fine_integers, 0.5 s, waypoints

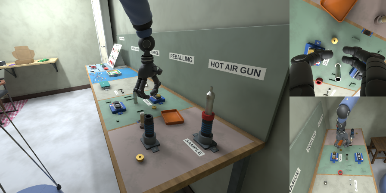R 825 -226 73, -1 0 -100, -97 -22 1, 24, tips 0 -24 159, 15 22 160, -15 23 160. Base. Camera 466 -853 383, 43 81 -39, 87 -49 -6
82537,-22616,7336,24563,-19578,-127,2385,0,-2395,15877,1517,2228,16039,-1517,2251,16013,0,0,0

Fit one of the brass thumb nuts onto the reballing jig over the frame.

84472,-24335,5243,25859,-17852,-44,2401,0,-2387,15881,1517,2238,16031,-1517,2261,16006,-2,-2,3
